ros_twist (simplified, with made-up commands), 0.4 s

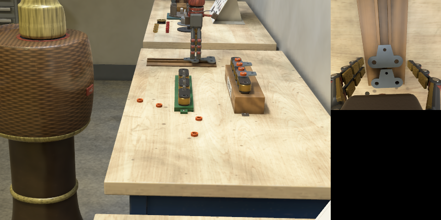R 475 560 44, 0 1 -100, -22 98 1, 111. Base. Camera 891 -1743 623, -22 92 -34, 97 23 1

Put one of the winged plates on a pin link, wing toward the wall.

twist: {linear: {x: 0.000, y: -0.001, z: -0.018}, angular: {x: 0.00, y: 0.00, z: 0.00}}
gripper: {position: 0.111}
cmd_vel: {linear: {x: 0.000, y: 0.000}, angular: {z: 0.000}}
